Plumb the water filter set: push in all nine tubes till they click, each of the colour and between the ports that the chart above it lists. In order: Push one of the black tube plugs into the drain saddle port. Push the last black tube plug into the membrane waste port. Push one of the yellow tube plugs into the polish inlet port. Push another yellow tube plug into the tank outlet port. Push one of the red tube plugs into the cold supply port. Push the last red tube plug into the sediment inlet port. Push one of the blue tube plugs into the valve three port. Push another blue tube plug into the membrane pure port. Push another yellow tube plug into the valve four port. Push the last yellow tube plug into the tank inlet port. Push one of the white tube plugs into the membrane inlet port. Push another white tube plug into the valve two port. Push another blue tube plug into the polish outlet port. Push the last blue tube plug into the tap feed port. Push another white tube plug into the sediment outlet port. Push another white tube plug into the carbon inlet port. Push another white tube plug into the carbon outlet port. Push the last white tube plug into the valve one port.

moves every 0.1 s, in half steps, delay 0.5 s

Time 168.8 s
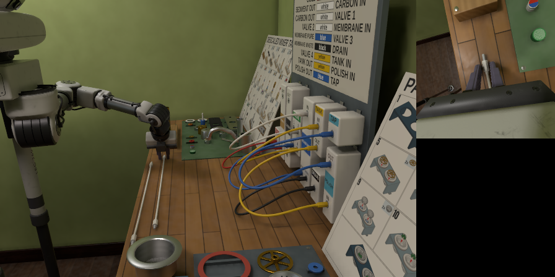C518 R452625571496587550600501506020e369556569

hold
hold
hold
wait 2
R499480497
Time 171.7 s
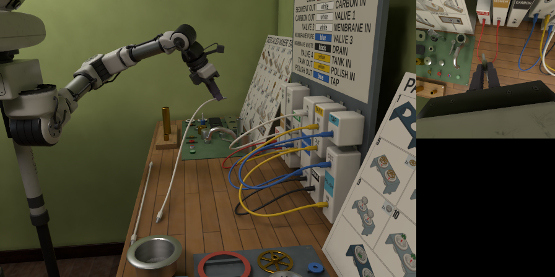C518 R510561539545587518537500407011e404535562

R553506507
R528504505
hold
hold
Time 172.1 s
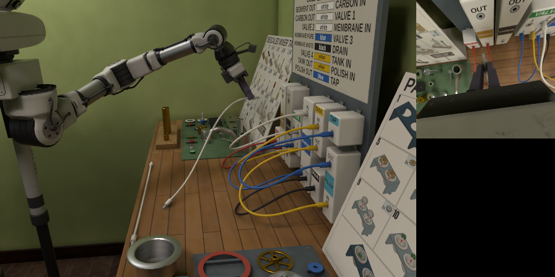C518 R537562540548588505511500401011e425540555

hold
R500500500
hold
hold
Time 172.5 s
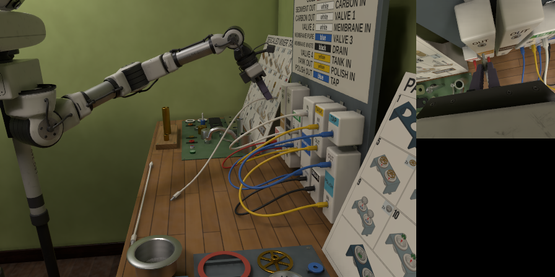C518 R550563541549587503506500400011e436541548

R508496497
R513492494
R516492493
R516496498
R519500501
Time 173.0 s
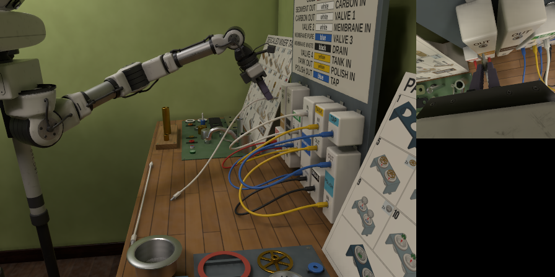C518 R550563541549587503506500400011e436541548

R521500502
R514500502
R508500501501500498500
hold
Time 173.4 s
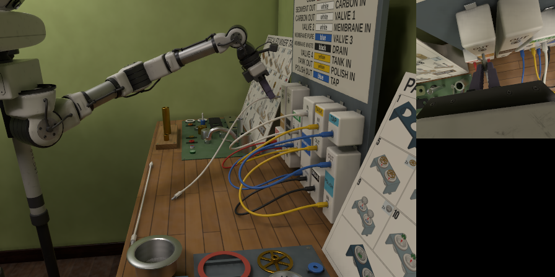C518 R552562540549587503506500400011e438540546

hold
R510500502
R517500500
R523500503
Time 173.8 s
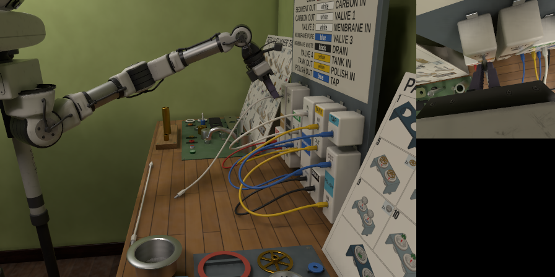C518 R556562541548587503506500400011e441540542

R525500502
R521500502
hold
hold
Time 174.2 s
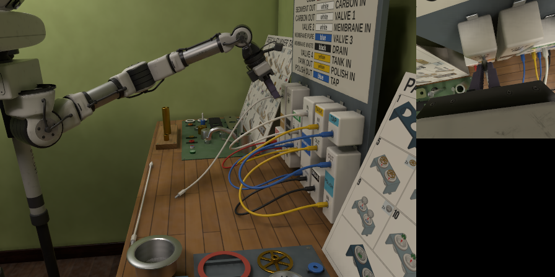C518 R556562541549587503506500400011e442540542

hold
R508500501
R498500499
R496500500
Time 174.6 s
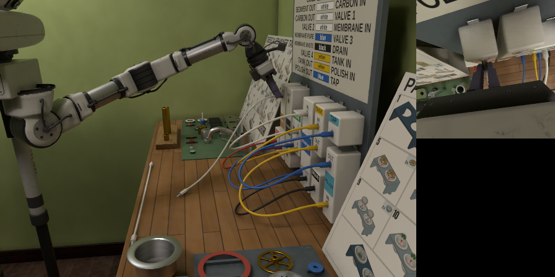C518 R558562541547588503506500400011e445540539

hold
hold
R498498499500500500500
hold
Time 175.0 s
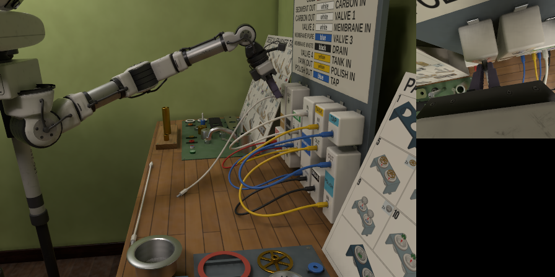C518 R558562541547588503506500400011e444540540

hold
hold
R498498499500500500510
R498498499500500500509
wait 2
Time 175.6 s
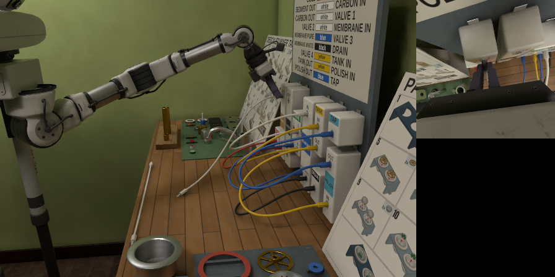C518 R558562541550587503506500400011e443541542

R497500501
R483492500
R461482495499502502500
R433482484499510502500
R411492470499524502500e428506559
R405508464501540503500e428520559
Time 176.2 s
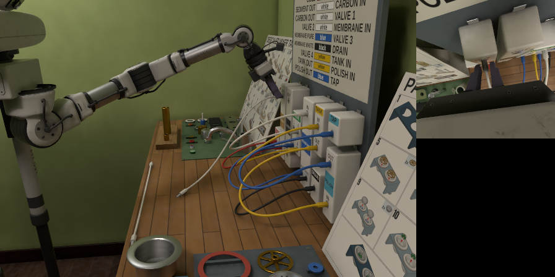C518 R557562541550587503506500400020e442540542

R409522459500554504500e437532550
R419534456500564506500e455544538
R426538459500566506500e467544528
R432540460500566506500e472544521
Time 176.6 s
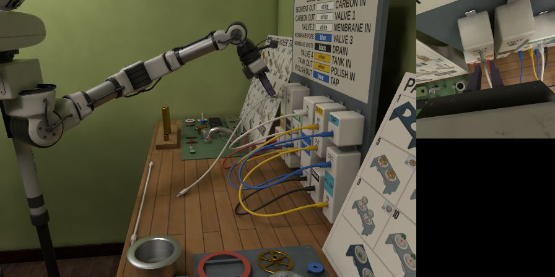C518 R550559539549587502504500400020e437540547

R436540461500566504500
R440540461502566505500
R442540461502564505500
R442540461503564503500e494532504
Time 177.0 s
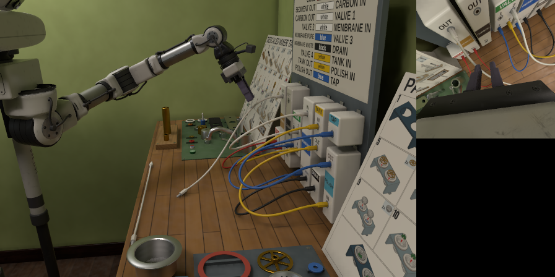C518 R532562531546588486470501405020e423546558

R443540464503564503500e499528502
R445538465503564503500e504526500
R447538461501564503500e505526498
R444544462504564502500e505526498
